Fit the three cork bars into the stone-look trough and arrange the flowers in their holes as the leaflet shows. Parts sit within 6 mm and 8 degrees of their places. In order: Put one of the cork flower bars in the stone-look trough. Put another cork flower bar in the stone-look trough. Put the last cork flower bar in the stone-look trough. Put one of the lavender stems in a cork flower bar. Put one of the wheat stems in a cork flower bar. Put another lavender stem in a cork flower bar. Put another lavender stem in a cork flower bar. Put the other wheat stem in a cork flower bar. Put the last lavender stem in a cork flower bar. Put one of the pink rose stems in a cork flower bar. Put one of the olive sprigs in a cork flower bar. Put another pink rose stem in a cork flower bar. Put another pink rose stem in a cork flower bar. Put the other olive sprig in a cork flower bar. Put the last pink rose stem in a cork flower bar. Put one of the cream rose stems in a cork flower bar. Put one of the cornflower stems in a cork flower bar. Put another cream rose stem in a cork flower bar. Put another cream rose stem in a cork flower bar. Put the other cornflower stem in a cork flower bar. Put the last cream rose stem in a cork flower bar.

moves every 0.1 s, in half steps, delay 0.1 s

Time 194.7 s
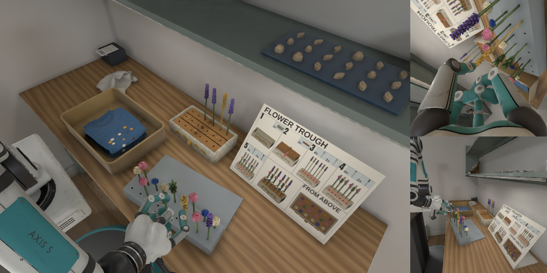C549 R484648312539547580410499544039t500478646i490503616m518525646r482525647l521507590e412537303

R503540492
R510524516496500501500
R512512528
R512506528
R508502517
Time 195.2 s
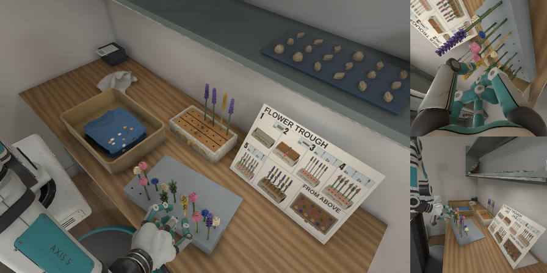C549 R486657314537550578410500543039t500478646i490503616m518525646r482525647l521507590e419540299

hold
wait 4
R500500502
R499500504
R497500506
hold
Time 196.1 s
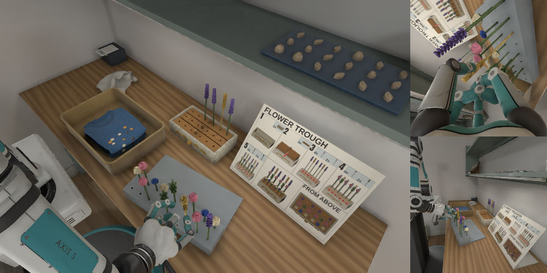C549 R487657315537550578410500543039t500478646i490503616m518525646r482525647l521507590e419540300

hold
hold
R507498509
R511498520
R512500526500498498500
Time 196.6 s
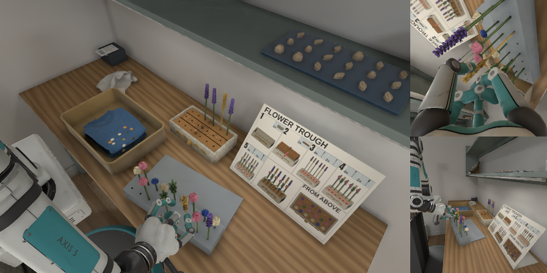C549 R488657317537550578410500543039t500478646i490503616m518525646r482525647l521507590e419540300

R511498524
R509498521
R508498517
R506500513
R503500510
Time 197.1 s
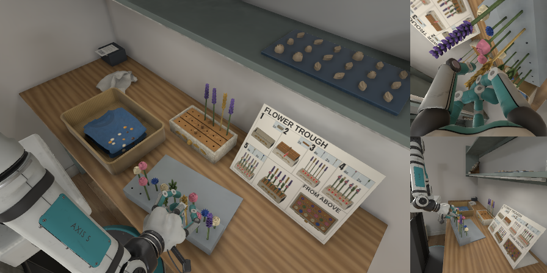C549 R491657322537550579409500542039t500478646i490503616m518525646r482525647l521507590e421540302

hold
R500498502
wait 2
Rt500504500m499498500r502498500
Rm498497500r503497499
Rt500505500r503497499
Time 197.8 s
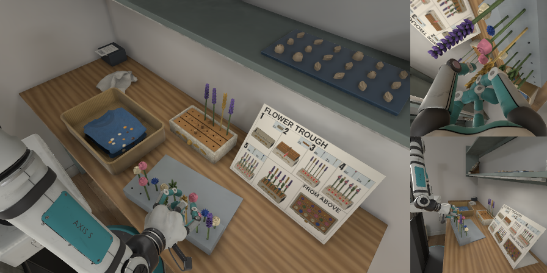C549 R491657323537550579409500542037t500480646i490503616m517524646r483524647l521507590e421540303

Rt500505500m498497500r502496499
Rt500505499m498497499r502497499
Rt500505499m498496499r502497499
Rt500505499m498496499r502497499
Rt500505499m498497499r502497499
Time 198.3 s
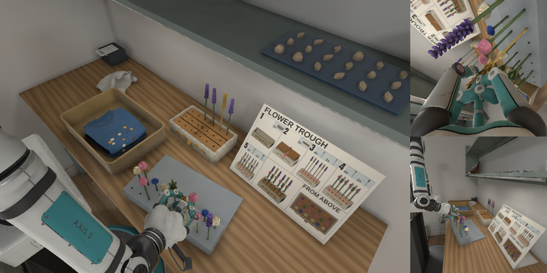C549 R491657323537550579409500542023t500489645i490503616m514519645r486519645l521507590e421540303

Rt500506498m497497499r502497499
Rt500506498m497497499r502497499
Rt500507497
Rt500509495m498496498
Rt500508495
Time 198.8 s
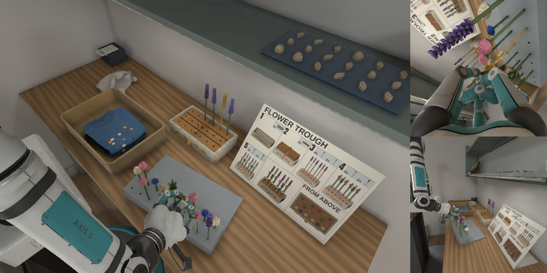C549 R491657323537550579409500542018t500493645i490503616m512518646r487518645l521507590e421540303

R502496502m498495498
R506492503t500506496r502496499
R504478503
R500464500
R498456500
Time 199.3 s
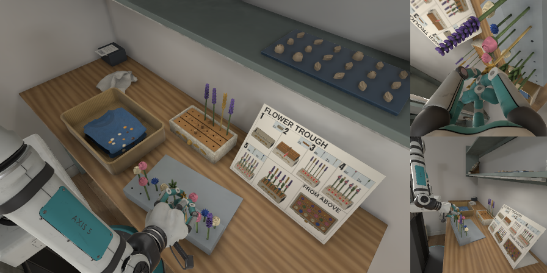C549 R492653324537550579409500542018t500494644i490503616m512519646r487518646l521507590e419539304

R498452500
R498452500
R498454500501500504500
R496456499500502512500
R494456499501504518500
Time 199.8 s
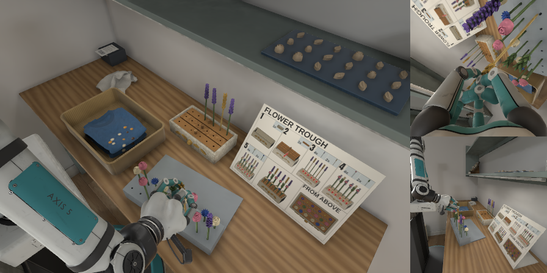C549 R491640324535551578410496543018t500494644i490503616m512519646r487518646l521507590e408535311

R495446505505506521500
R500434514507508519500
R514428532512510512500
R529430551518514503500
R546442557519520493500
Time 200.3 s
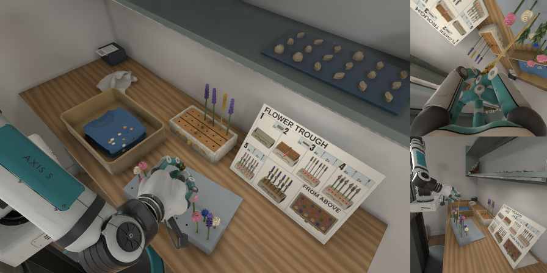C549 R494622330536548580416480550018t500494644i490503616m512519646r487518646l521507590e398533318

R558456559516526484500
R561470553511528479500
R560478547505530477500
R555486540501530478500
R550490533501528480500
